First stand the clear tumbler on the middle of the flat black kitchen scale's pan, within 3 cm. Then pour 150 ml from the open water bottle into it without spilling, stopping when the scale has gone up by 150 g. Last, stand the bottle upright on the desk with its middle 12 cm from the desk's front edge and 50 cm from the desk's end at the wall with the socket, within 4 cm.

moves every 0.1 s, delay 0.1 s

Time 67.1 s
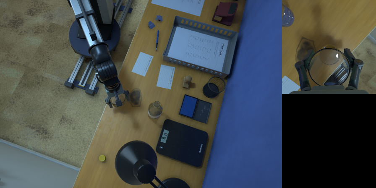C573 R475749317513594469408501462077e457694357

hold
R500499500
R500493500
R500485500500500500500
R500478500
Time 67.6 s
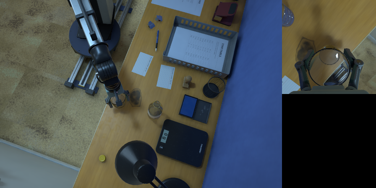C573 R475748316513594469408500462077e458694357

R500475500
R500478500
R500482501
R500490501
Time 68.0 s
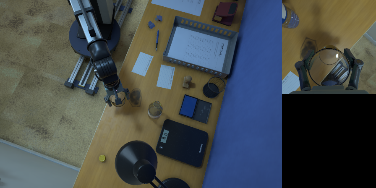C573 R475740316513594469408500462077e458687357

R500495500
hold
hold
hold
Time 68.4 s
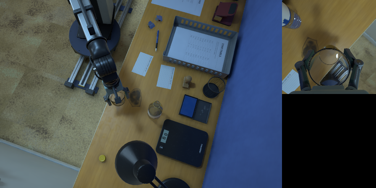C573 R475738317513594469408500462077e458685357

R500507500
R500515500
R500523500
R500525500
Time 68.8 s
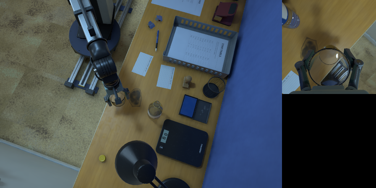C573 R475741316513594469408500462077e458687357

R499522501
R500517501500500500519
R500510501
hold
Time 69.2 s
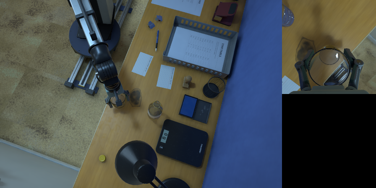C573 R475749316513594469408500462077e457694357

hold
hold
hold
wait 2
R498485500
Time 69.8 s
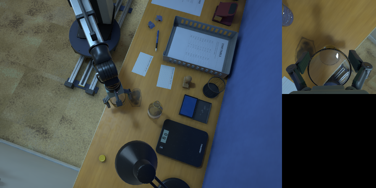C573 R475749317513594469408500462096e458695357

R496472499
R496470497499501500500
R497483493
R501504490
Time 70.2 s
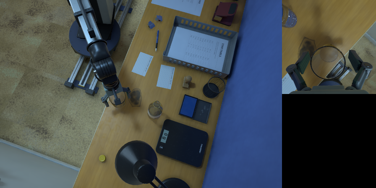C573 R474742316513594469408500462096e457689357

R502519489
R503523491
R503518493
R502510497
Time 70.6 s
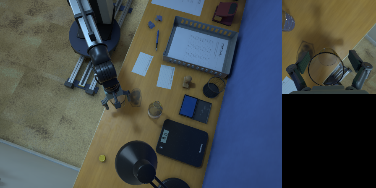C573 R474746313513594468407500463096e457692354

R501505499
hold
R500500500500500500469
hold
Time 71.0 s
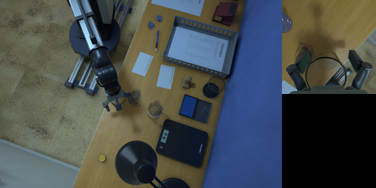C573 R474749312513594468407500463096e458694353

hold
hold
hold
hold
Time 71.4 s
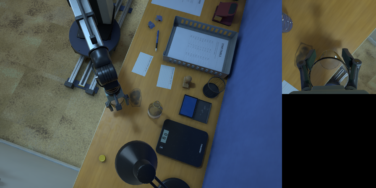C573 R475749312513594468407500463071e458694353

R500498500500500500492
R500492500
R500485500
R500478501
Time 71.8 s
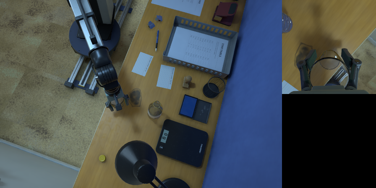C573 R475748312513594468407500463070e458694353

R500475501
R500478500
R500483500
R500491500
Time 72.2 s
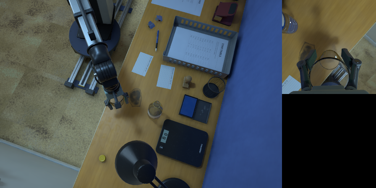C573 R475740312513594468407500463070e458687353

R500495500
hold
hold
hold
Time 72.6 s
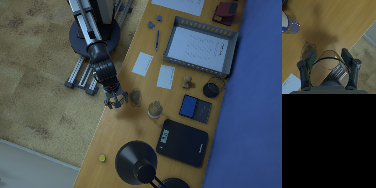C573 R475738312513594468407500463070e458685353

R500507500
R500515500
R500522500
R500524501
R499521501
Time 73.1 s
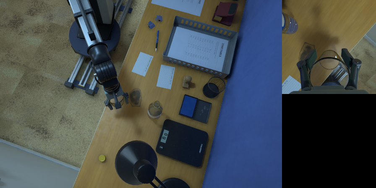C573 R475742312513594468407500463070e458689353

R500516500500500500524
R500509500
R500504500
hold
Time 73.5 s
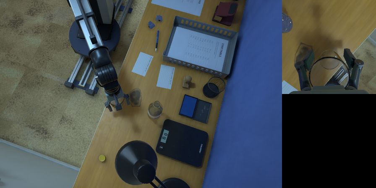C573 R474749312513594468407500463086e458694353

hold
hold
R497499507
R494498514501500501500
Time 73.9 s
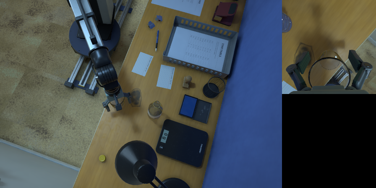C573 R474749312513594468407500463096e458695353

R492498519
R493498517
hold
hold
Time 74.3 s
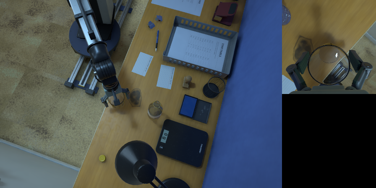C573 R472748318512594469407500463096e456694358

R500500501
R500500500501500500469
hold
hold
hold
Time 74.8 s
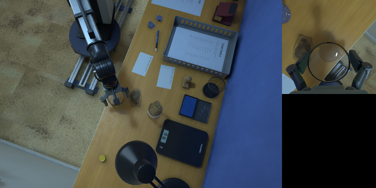C573 R472748318512594469407500463094e456694359

hold
hold
R500496500
R500489500
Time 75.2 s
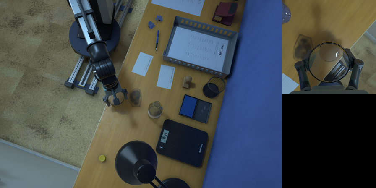C573 R472748318512594470407500463077e456694359

R500481500
R500476501
R500477501
R500480500
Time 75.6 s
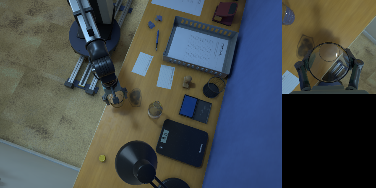C573 R472742318512595470407500463077e456689359

R500486500
hold
hold
hold
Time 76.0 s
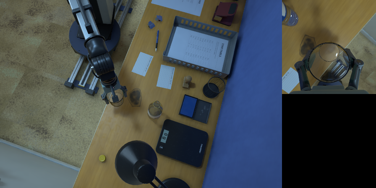C573 R472738318512594470407500463077e456685359

hold
R511499505
R523498510
R539498518499501500500
R549497522499502500500
R557497524500503500500
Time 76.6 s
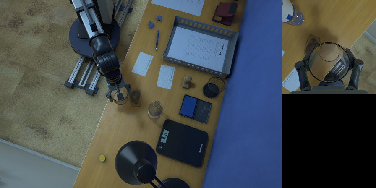C573 R478738321512594469407500463077e461685362

R561497522500504499500
R563497519500504499500
R564497516500504499500
R565496511500504500500
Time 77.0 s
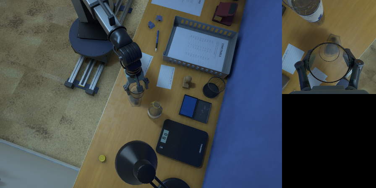C573 R499737329511594468406500467077e480684368

R565496506501505500500
R565496498500505500500
R564496490500506500500
R561497479500505500500
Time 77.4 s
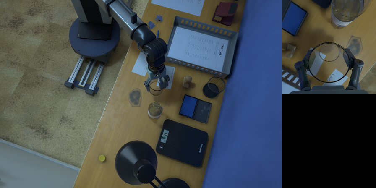C573 R522736332509594468404500473077e501683369

R557497470500505499500
R550499460500505499500
R543499453500506499500
R535500447500505500500
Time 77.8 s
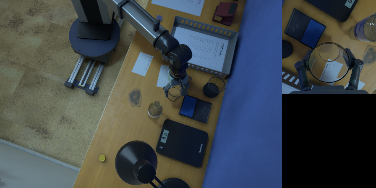C573 R543735322507594467402500479077e522682360

R528501442500505500500
R520502439500505500500
R515503436500505500500
R508504435499504500500
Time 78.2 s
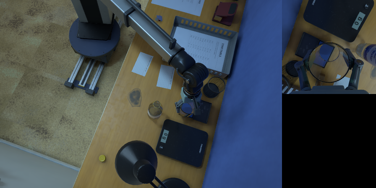C573 R554736303505594467401500486077e535683340

R504505435499503500500
R499506439499503499500
R497507444500503499500
R495509457
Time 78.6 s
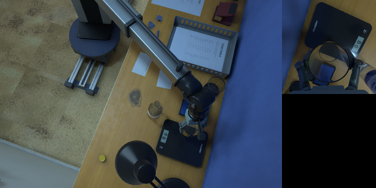C573 R556738280503594467400500490077e539685318

R496512471500501500500
R497513485
R499512494
R500508499
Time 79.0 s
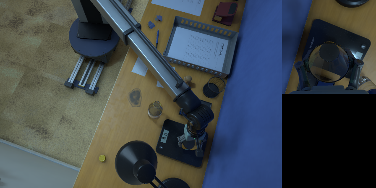C573 R555742267503594467400500492077e538688306

hold
hold
hold
R500500500
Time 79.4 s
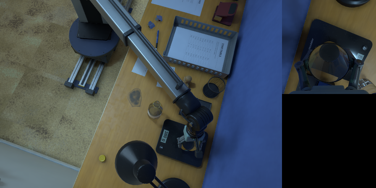C573 R555744267503594467400500492077e538690306

hold
hold
hold
R500499500
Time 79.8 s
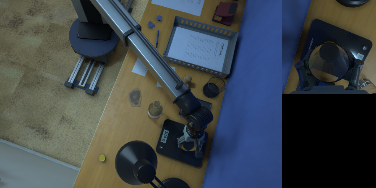C573 R555744267503594467400500492077e538690306

hold
hold
hold
R500500500500500500518
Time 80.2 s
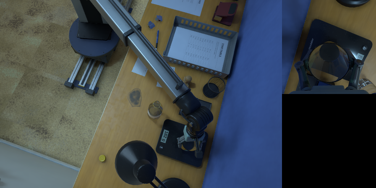C573 R555744267503594467400500492077e538690306

hold
hold
hold
hold
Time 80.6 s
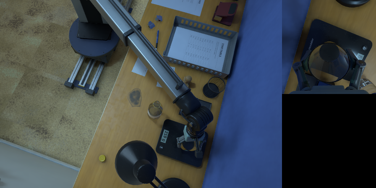C573 R555744267503594467400500492091e538690306

hold
R500498501
R500489505
R499478509
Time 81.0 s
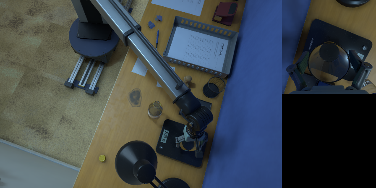C573 R555744267503594467400500492096e538690306

R499467514
R500464519499500500500
R503469531496499499500
R505478545494497498500
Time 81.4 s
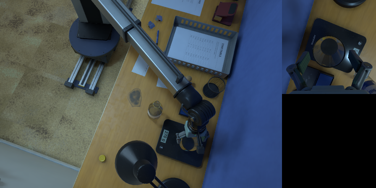C573 R554734271503594467400500492096e538681310

R505487556490495497500
R504490561488493496500
R500492563485492495500
R495494563484491495500
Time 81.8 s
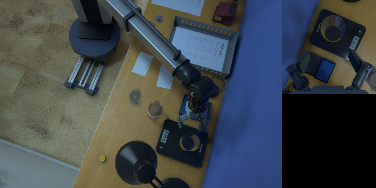C573 R556728289508590457401502487096e536678332

R489496562482491494500
R484497561481490494500
R478499557481490494500
R471501553481490494500
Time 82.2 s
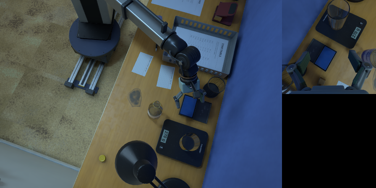C573 R553726311519578441403505475096e525682363

R462503546481490494500
R454504538481490493500
R446506526482490494500
R441506514482491494500
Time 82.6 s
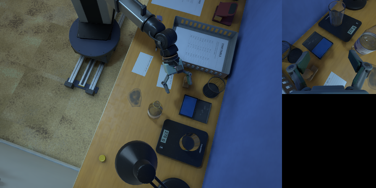C573 R541727328532561428407505462096e505691387

R439506500484491495500
R440506489485492495500
R447505481488494496500
R456503479491496497500
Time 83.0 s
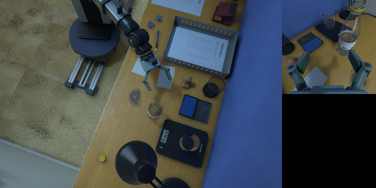C573 R520729330545543422413502451096e479702394

R468502481494498498500
R477500485
R487501492498499500500
hold
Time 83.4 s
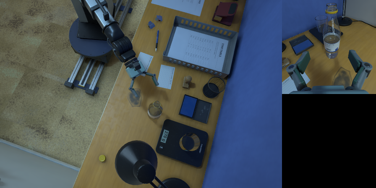C573 R507730323549534420415500448096e466706390

hold
R500500500
hold
R501500499
R503500495
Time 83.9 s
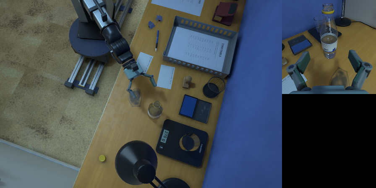C573 R506730322549534420415500447096e465707389

R506502490501500500500
R511506483
R515510476
R519513469
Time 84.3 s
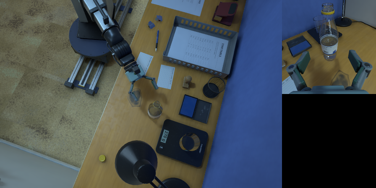C573 R508731319549535420415500447096e466707386

R520514466
R520514467
R518513470
R514510477
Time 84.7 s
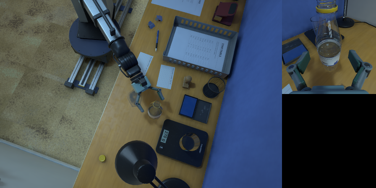C573 R515736307549535420415500447096e473711375

R510507484
hold
hold
R500500500500500500460
